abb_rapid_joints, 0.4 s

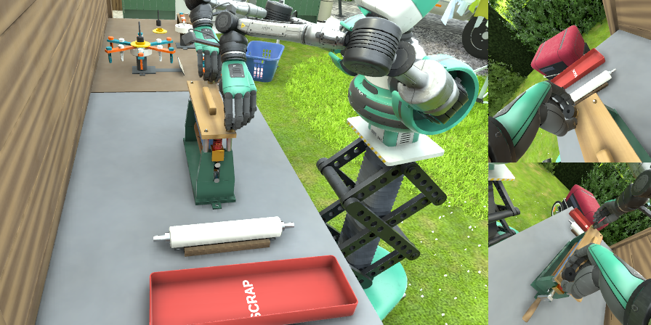R joints 109 39 -86 68 128 -89 -68, 556 -147 237, 1 0 -100, -20 98 0, 26, tips 14 26 124, 21 67 125, 4 68 125, -12 63 122, -28 64 109. L joints 130 15 -118 73 99 -111 135, 562 152 238, 1 0 -100, 1 -100 0, 27, tips 12 -27 124, 20 -69 126, 3 -69 125, -12 -63 122, -28 -65 109. Torso joints 220. Base. Camera 741 958 664, -23 -80 -55, -97 22 8
T_ROB_R: MoveAbsJ [108.6,38.7,-85.5,68.1,127.8,-89.1,-68.3], vmax, fine, tool0;
T_ROB_R: g_MoveTo 26.3;
T_ROB_R: Set_thumb [13.6,26.4,124.1];
T_ROB_R: Set_index [21.0,67.1,124.9];
T_ROB_R: Set_middle [3.7,68.3,125.2];
T_ROB_R: Set_ring [-12.4,62.5,121.8];
T_ROB_R: Set_little [-27.8,64.3,109.2];
T_ROB_L: MoveAbsJ [130.4,15.3,-118.0,72.8,99.0,-110.6,135.5], vmax, fine, tool0;
T_ROB_L: g_MoveTo 26.9;
T_ROB_L: Set_thumb [11.8,-27.2,123.7];
T_ROB_L: Set_index [20.5,-68.9,125.6];
T_ROB_L: Set_middle [3.0,-69.4,125.2];
T_ROB_L: Set_ring [-12.3,-63.0,121.8];
T_ROB_L: Set_little [-27.7,-64.9,109.5];
Set_torso [220.0];
Set_base [0.0,0.0,0.0];

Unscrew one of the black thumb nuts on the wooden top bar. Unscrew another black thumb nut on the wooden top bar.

T_ROB_R: MoveAbsJ [115.8,53.2,-93.2,96.9,104.4,-61.9,-6.1], vmax, fine, tool0;
T_ROB_R: g_MoveTo 32.5;
T_ROB_R: Set_thumb [13.7,24.4,124.0];
T_ROB_R: Set_index [21.1,71.0,124.9];
T_ROB_R: Set_middle [3.7,72.6,125.3];
T_ROB_R: Set_ring [-12.4,66.5,121.8];
T_ROB_R: Set_little [-27.9,68.3,109.2];
T_ROB_L: MoveAbsJ [136.3,32.6,-116.4,99.0,83.3,-87.1,99.4], vmax, fine, tool0;
T_ROB_L: g_MoveTo 34.0;
T_ROB_L: Set_thumb [13.0,-23.2,123.7];
T_ROB_L: Set_index [20.9,-72.5,125.5];
T_ROB_L: Set_middle [3.1,-73.1,125.4];
T_ROB_L: Set_ring [-12.3,-69.0,121.8];
T_ROB_L: Set_little [-27.7,-70.8,109.5];
Set_torso [221.3];
Set_base [0.1,0.0,0.0];
